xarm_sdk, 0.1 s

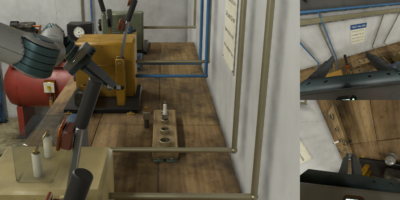R 608 141 149, 73 6 -68, -63 46 -63, 11. L 548 296 568, 83 -25 -50, -24 -97 8, 128. Camera 789 -1267 612, -3 94 -35, 100 3 -1
right.set_servo_cartesian([607.6, 141.1, 148.8, -137.3, 21.6, -107.4])
right.set_gripper_position(75)
left.set_servo_cartesian([547.6, 296.1, 568.3, 170.8, -59.7, -6.2])
left.set_gripper_position(850)

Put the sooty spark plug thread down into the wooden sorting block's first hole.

right.set_servo_cartesian([629.5, 141.1, 161.0, -135.1, 6.7, -90.9])
right.set_gripper_position(2)
left.set_servo_cartesian([547.6, 296.3, 568.2, 170.9, -59.7, -6.3])
